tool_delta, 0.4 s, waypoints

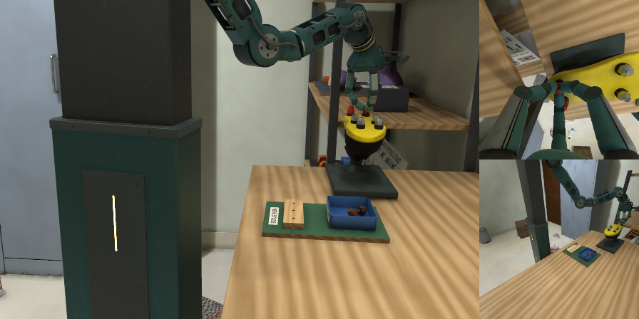R 337 192 1325, 9 99 5, -76 10 -65, 8, tips 0 -13 153, 10 6 152, -11 6 152. Base. Camera 1207, 0 25 97, 100 -1 0

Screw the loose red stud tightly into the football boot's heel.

R500499501500500503492t500502499i498499499m501499499 B500500500
